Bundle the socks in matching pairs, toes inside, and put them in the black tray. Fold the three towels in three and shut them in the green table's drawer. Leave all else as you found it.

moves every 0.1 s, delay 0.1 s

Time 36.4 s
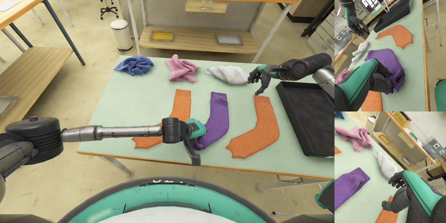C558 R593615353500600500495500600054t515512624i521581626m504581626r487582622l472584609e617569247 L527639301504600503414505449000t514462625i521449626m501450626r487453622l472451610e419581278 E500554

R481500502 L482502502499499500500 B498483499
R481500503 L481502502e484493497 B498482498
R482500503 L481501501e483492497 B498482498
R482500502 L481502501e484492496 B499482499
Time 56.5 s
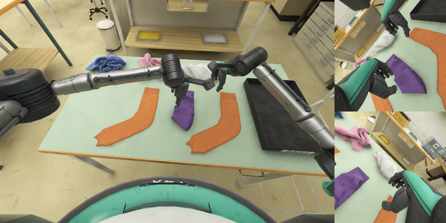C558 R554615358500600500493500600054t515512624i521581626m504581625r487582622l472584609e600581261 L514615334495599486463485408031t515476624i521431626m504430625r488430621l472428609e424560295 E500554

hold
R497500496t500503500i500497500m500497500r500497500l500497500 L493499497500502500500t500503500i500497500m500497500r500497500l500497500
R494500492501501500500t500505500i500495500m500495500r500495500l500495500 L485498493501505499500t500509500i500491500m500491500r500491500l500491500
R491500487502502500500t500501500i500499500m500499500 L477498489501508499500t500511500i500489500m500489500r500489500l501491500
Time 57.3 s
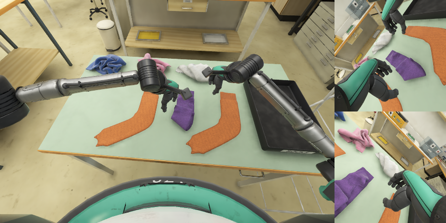C558 R549615350500600503496497600042t515520624i521576625m504576625r487577622l472579609e600583257 L500614328495599491448489415053t515487624i521419626m504419625r488419621l472417609e409559289 E500554

R486500482502503500500t500498500i500501500 L464497483502512498500
R485500482502502500500 L464497482501513498500
R485501482502502500500 L464498483501513498500
R485500482503503500500 L464497484502512498500
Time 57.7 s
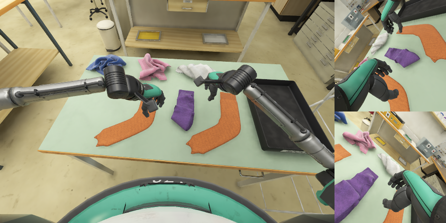C558 R543615342500600508501492600043t515518624i521576625m504576625r487577622l472579609e599586252 L483613320497600495432494427054t515488624i521419626m504419625r488419621l472417609e389552274 E500554

R485500482503503500500 L465497484502512498500
R485501482502503500500 L467497484502511498500
R485502483502502500500 L470498486502510498500
R485503483502502500500 L475498489501509499500
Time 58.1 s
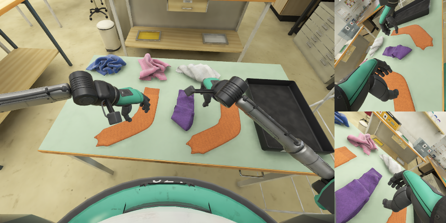C558 R536616335500599512505488599043t515518624i521576625m504576625r487577622l472579609e597589249 L470612314499600499421499439054t515488624i521419626m504419625r488419621l472417609e378546259 E500554

R485504483502503500500 L481498491500507499500
R485505483502503499500 L489499495
R485507483502502499500 L496500498500501500500
R485507484502502500500
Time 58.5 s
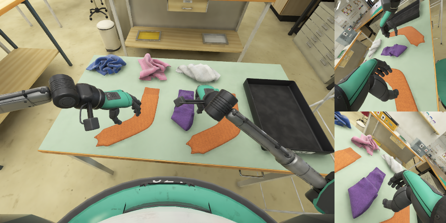C558 R530618328502599515508485599043t515518624i521576625m504576625r487577622l472579609e594592245 L464612312500600500417500444054t515488624i521419626m504419625r488419621l472417609e375543253 E500554

R486508484502503500500
R485509485503503500500
R485510485503502500500
R485511487503502500500
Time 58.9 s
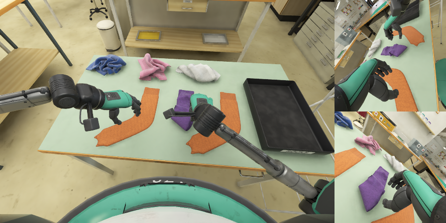C558 R524622322502598519512481597043t515518624i521576625m504576625r487577622l472579609e590595241 L464612312500600500417500444054t515488624i521419626m504419625r488419621l472417609e375543254 E500554

R486514489502503499500e490507496
R487516493502503499500e490506498
R489518496502503500500
R491520498
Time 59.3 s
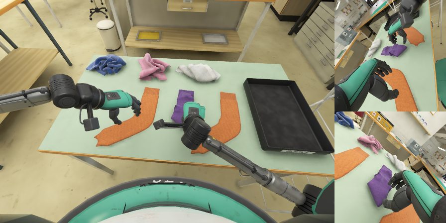C558 R518628319504598522516478596043t515518624i521576625m504576625r487577622l472579609e586598240 L464612312500600500417500444054t515488624i521419626m504419625r488419621l472417609e375543254 E500554

R493522499
R496520500
R499518500
R500515500
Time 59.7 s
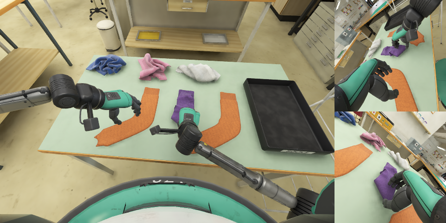C558 R517636319504598522516478596043t515518624i521576625m504576625r487577622l472579609e584599238 L464612312500600500417500444054t515488624i521419626m504419625r488419621l472417609e375543254 E500554

R500512500
R500506500
hold
Rm500501500
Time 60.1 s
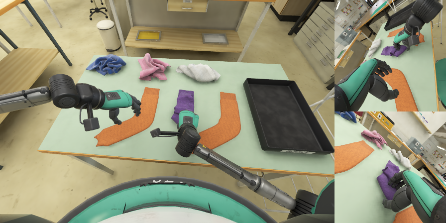C558 R516640319504598522516478596043t515518624i521576625m504576625r487577622l472579609e583599238 L464612312500600500417500444054t515488624i521419626m504419625r488419621l472417609e375543254 E500554

hold
Rt500502500i500497500m500498500r500497500l500497500
R500501501t500505500i500495500m500496500r500494500l500495500
R501501503i500495500l500495500
R501500503i500495500m500496500r500494500l500495500
R501500503t500503500i500495500m500496500r500494500l500495500
R500500503i500495500m500496501r500494500l500495500
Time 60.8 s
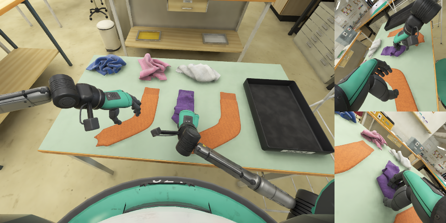C558 R517640319504598522516478596034t515522624i521571625m504571625r487570622l472573609e583599238 L464612312500600500417500444054t515488624i521419626m504419625r488419621l472417609e375543254 E500554

R500500503t500503501i500495500m500496501r500494500l500495500
R501500503t500503500i500494500m500496500r500494500l501495500
R501500503t500504500i500494500m500495500r500494500l501495500
R501501503t500506500i500494500m500495500r500494500l500495500
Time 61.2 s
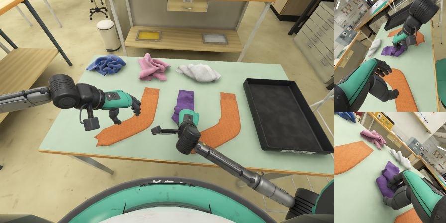C558 R517639321504597522516478596025t515525625i521565626m504566625r487562622l472566609e583599239 L464612312500600500417500444054t515488624i521419626m504419625r488419621l472417609e375543254 E500554

R500501503i500493500m500496500r500494500l500495500
R500501503t500505500i500493500m500495500r500494500l500495500
R501501502t500506499i500492499m500495500r500494499l500495500
R501501502t500506500i500492499m500496500r500494499l500495500
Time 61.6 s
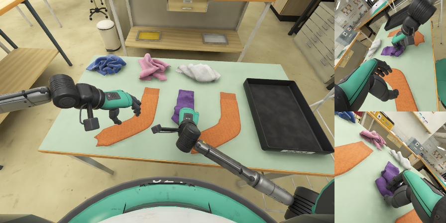C558 R517639322504597522516478596014t515530625i521559626m504560625r487555622l472560609e583599240 L464612312500600500417500444054t515488624i521419626m504419625r488419621l472417609e375543254 E500554

R501501503t500506500i500492499m500495500r500494500l500495500
Rt500505500i500493499m500495500r500495500l500495500
R501502502t500507499i500492498m500495500l500495500
R501502503t501508499m500495500l500495500
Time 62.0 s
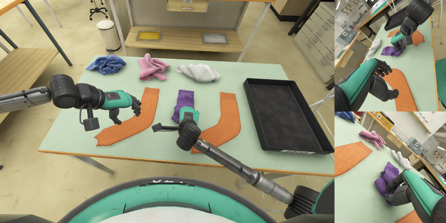C558 R517639323503597522516478596005t514534625i521552626m504555625r487548622l472554609e583599240 L464612312500600500417500444054t515488624i521419626m504419625r488419621l472417609e375543254 E500554

R500502503t501505499m500495499
R500502502t501503499i499498500m500494500
Rm500496500
R500502500500500500500t502521494i499491497m500496498
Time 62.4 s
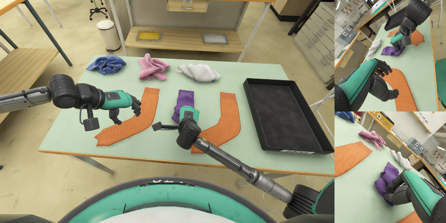C558 R518639324504597522516478596002t514533626i521550626m504551626r487547622l472550609e583599241 L464612312500600500417500444054t515488624i521419626m504419625r488419621l472417609e375543254 E500554

Rt504536485i498484493m500493495
Rt506545476i498478489m501489493
hold
hold
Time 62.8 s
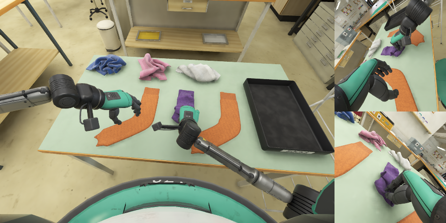C558 R517639324504597522516477596000t515538625i522549625m506552626r487547622l472549609e583599241 L464612312500600500417500444054t515488624i521419626m504419625r488419621l472417609e375543254 E500554

Ri497477488
hold
hold
R500499501499500500500e502499505
R500496502497500500500
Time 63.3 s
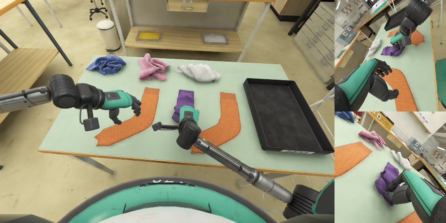C558 R517639324504598522516478596000t515539625i522550625m508552626r487547622l472549609e583599241 L464612312500600500417500444054t515488624i521419626m504419625r488419621l472417609e375543254 E500554

R501493503496500501500
R501490504495500501500
R501487504494500501500
R501486505494500501500
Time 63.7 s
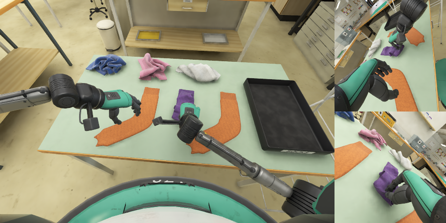C558 R518635325503599515517485597000t515539625i522550625m508552626r487547622l472549609e583598244 L464611312500600500417500444054t515488624i521419626m504419625r488419621l472417609e375543253 E500554

R501486506493500501500
R501487507493500501500
R501488507493500501500
R502490507494500501500
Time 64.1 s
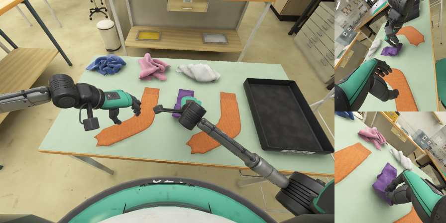C558 R518630327501600505517495598000t515539625i522550625m508552626r487547622l472549609e581598248 L464611312500600500417500444054t515488624i521419626m504419625r488419621l472417609e375543253 E500554

R501492506495500501500
R501493505497500501500
R501496503498500500500
hold
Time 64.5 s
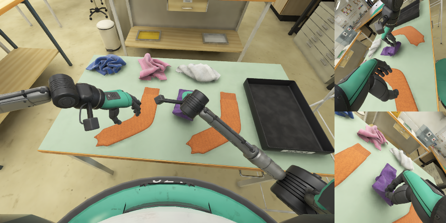C558 R519627329500600500517500599000t515539625i522550625m508552626r487547621l472549609e579598251 L464611312500600500417500444054t515488624i521419626m504419625r488419621l472417609e375543253 E500554

hold
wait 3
R500499501
R500497503499500500500
R501494506498500501500
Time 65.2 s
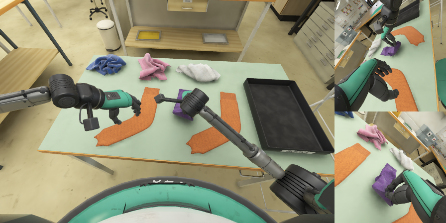C558 R519627330500600499517501599000t515539625i522550625m508552626r487547622l472549609e579598252 L464611312500600500417500444054t515488624i521419626m504419625r488419621l472417609e375543254 E500554

R502491510496500501500
R502490512495499501500
R502490515494499501500
R503490517493500501500
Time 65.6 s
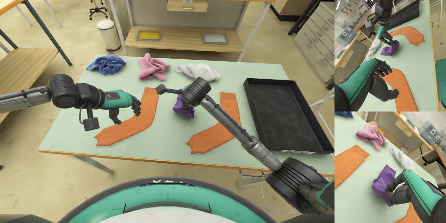C558 R519623334499600493516508598000t515539625i522550626m508552626r487547622l472549609e577596257 L464611312500600500417500444054t515488624i521419626m504419625r488419621l472417609e375543253 E500554

R503492519493500501500
R504495520493499501500
R504499521492499501500
R504501521492499501500
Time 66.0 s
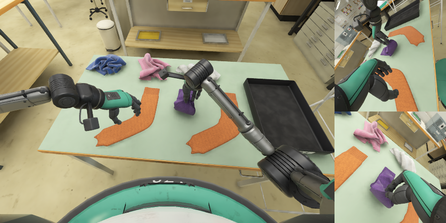C558 R521621342497598482515519597000t515539624i522550626m508552626r487547622l472549609e573594265 L464611312500600500417500444054t515488624i521419626m504419625r488419621l472417609e375543254 E500554

R503502521493500501500
R503502521493500501500
R503503520492499501500
R504505520492499501500
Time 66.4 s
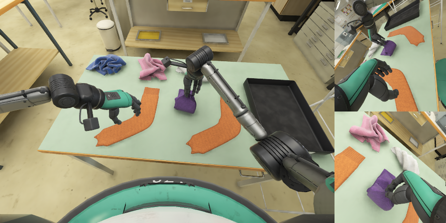C558 R522622350496595470514530594000t515539624i522550626m508552626r487547622l472549609e568589273 L464611312500600500417500444054t515488624i521419626m504419625r488419621l472417609e375543253 E500554

R503507520493499501500e492486519
R503509519493500501500e496483519
R503510517494500501500e497482518
R503512515494500501500e494485515
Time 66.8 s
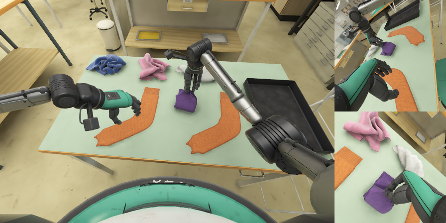C558 R523626358495591460512540591000t515539624i522550626m508553626r487547622l472549609e565583281 L464612312500600500417500444054t515488624i521419626m504419625r488419621l472417609e375543253 E500554

R503513513495500501500
R502513511496500501500
R501510509497500501500
R501508507498500500500
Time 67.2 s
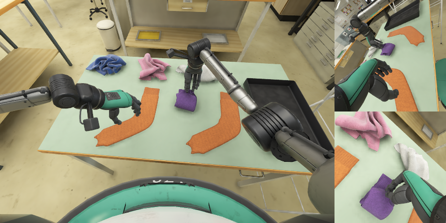C558 R524631362494588453512547588000t515539624i522550626m508553626r487547622l472549609e561578286 L464612312500600500417500444054t515488624i521419626m504419625r488419621l472417609e375543253 E500554

R501504504499500500500
hold
hold
hold
hold
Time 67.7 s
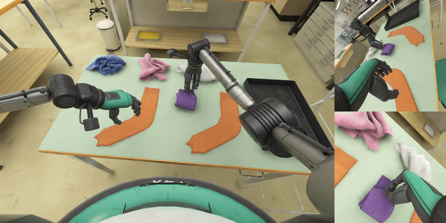C558 R524632363494588453511548587000t515539624i522550626m508553626r487547622l472549609e560577287 L464612312500600500417500444054t515488624i521419626m504419625r488419621l472417609e375543254 E500554

R500500500
R500501502
R501503504
R501504507
R501504508
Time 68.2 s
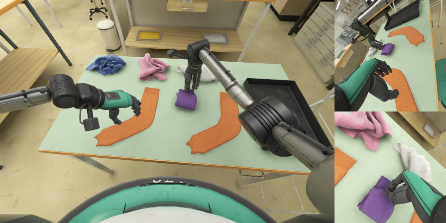C558 R524633365494588452511548587000t515539624i522550626m508553626r487547622l472549609e559576288 L464612312500600500417500444054t515488624i521419626m504419625r488419621l472417609e375543254 E500554

R501504508
R501504508
R500503506
R500501503
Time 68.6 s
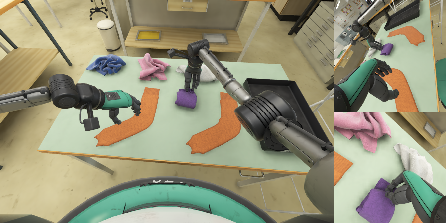C558 R525635368494588452511548587000t515539624i522550626m508553626r487547622l472549609e556573290 L464612312500600500417500444054t515488624i521419626m504419625r488419621l472417609e375543253 E500554

hold
hold
hold
R501500501t505536480i497480490m497488493r500502500l500501500
Rt502518491i499497498m497497496r500509501l499508501
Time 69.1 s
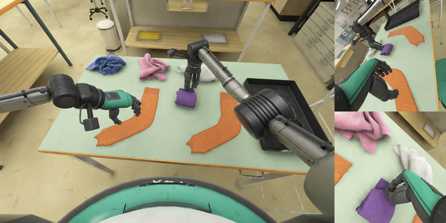C558 R525635368494588453511548587000t515539624i522550626m507553626r487547621l472550609e556573291 L464612312500600500417500444054t515488624i521419626m504419625r488419621l472417609e375543254 E500554

R500499502501500500500t500495499i499511500m498510499r499516501l499515501
R500499502t500486501i499516500m499513500r500517500l500517500
R500499502t501483501i499516499m499515501
R500498502501500500500t500488501i500510499m500507500r501507499l501507499
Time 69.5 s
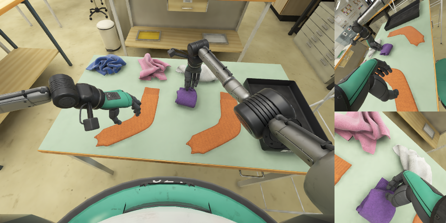C558 R525635369494588453511547587021t515529624i521565626m504565625r487565622l472567610e556573291 L464612312500600500417500444054t515488624i521419626m504419625r488419621l472417609e375543254 E500554

R500496503503500499500t500496500i500503500
R500494504504500499500i500499500m500499500r500501500
R500491505505500499500t500501500
R501488505506500500500
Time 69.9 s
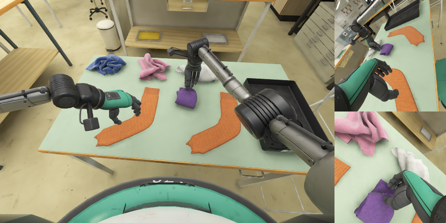C558 R525633371495591458512542590027t515525624i521568625m504567625r487568621l472570609e557573290 L464612312500600500417500444054t515488624i521419626m504419625r488419621l472417609e375543253 E500554

R501486503508500499500
R500484501510500499500
R499485497511500499500
R500486494511500499500
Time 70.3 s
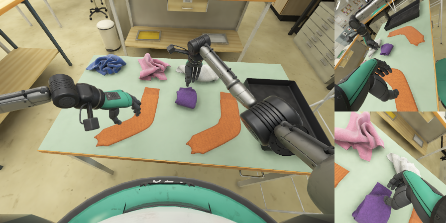C558 R525627372496596471513529595026t515526624i521567625m504567625r487568622l472570609e562578286 L464612312500600500417500444054t515488624i521419626m504419625r488419621l472417609e375543253 E500554

R500487491511500498500
R500487490511500498500
R499488487510500499500
R499490485510499499500
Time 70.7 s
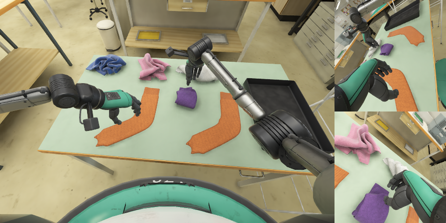C558 R525621369498599487513513598026t515526624i521567625m504567625r487568622l472570609e569584280 L464612312500600500417500444054t515488624i521419626m504419625r488419621l472417609e375543253 E500554

R499492485509499499500
R499493486507500499500
R499494488505500499500
R499496490504500499500
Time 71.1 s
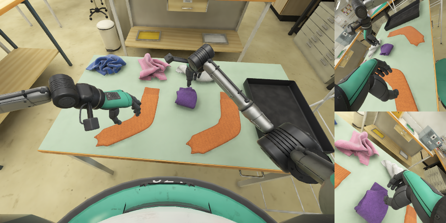C558 R525618363500600498513502599026t515526624i521567625m504567625r487568622l472570609e574587274 L464612312500600500417500444054t515488624i521419626m504419625r488419621l472417609e375543254 E500554

R500498495502500500500
hold
R500500500
hold
hold
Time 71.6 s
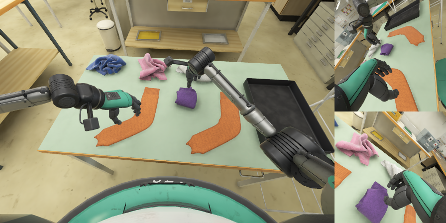C558 R525618362500600500513500599026t515526624i521567625m504567625r487568622l472570609e575588273 L464612312500600500417500444054t515488624i521419626m504419625r488419621l472417609e375543253 E500554

hold
R500501499t500494500i500506500m500507500r500507500l500506500e503498501
R499503498t500488500i500512500m500512500r500512500l500512500
R498504498t500484500i500516500m500517500r500513500l500516500
R497505497t500482500i500518500m500517500r500515500l500517499
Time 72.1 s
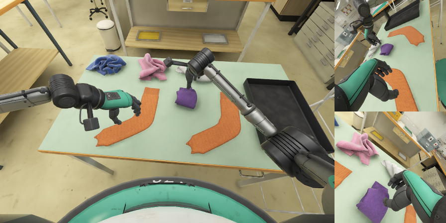C558 R524619362500600500513500599043t515518624i521576625m504576625r487576622l472579609e576588273 L464612312500600500417500444054t515488624i521419626m504419625r488419621l472417609e375543254 E500554

R497506496t500482500i500518500m500517500r500518500l500515497
R497506495501500500500t500482500i500518500m500517500r500520500l500514495
R496506496t500484499i500515499m500517500r500515500l500511494
R497506496t500490498m500511500r500509500l500508496
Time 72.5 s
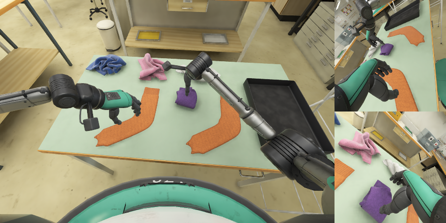C558 R523622360500600501513499599095t515492624i521603625m504601626r487601622l472600605e575589271 L464612312500600500417500444054t515488624i521419626m504419625r488419621l472417609e375543254 E500554

R497507496r500506500
R497507495
R496506496
R496505496501500500500
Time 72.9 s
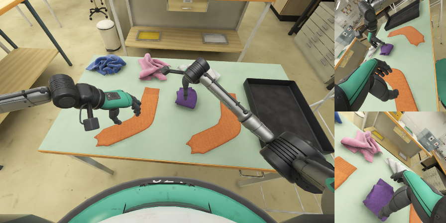C558 R521624358500600501513499599096t515488623i521606624m504606626r487607622l472604602e575590270 L464612312500600500417500444054t515488624i521419626m504419625r488419621l472417609e375543254 E500554

R497504497
R498504498
R499502499
hold
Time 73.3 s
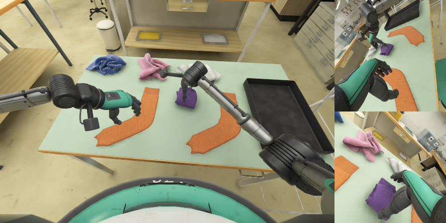C558 R521626357500600502513498599096t515488623i521606624m504606626r487607622l472604602e575591269 L464612312500600500417500444054t515488624i521419626m504419625r488419621l472417609e375543254 E500554

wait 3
R500500500
R500503500
R500506500
R500510499
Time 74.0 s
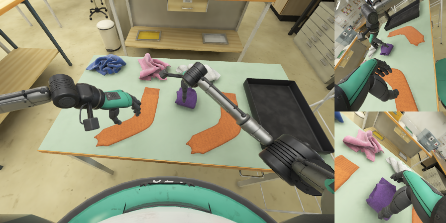C558 R521627357500600502513498599096t515488623i521606624m504606626r487607622l472604602e575591269 L464612312500600500417500444054t515488624i521419626m504419625r488419621l472417609e375543254 E500554

R500512499
R500513500
R500514501
R501515500
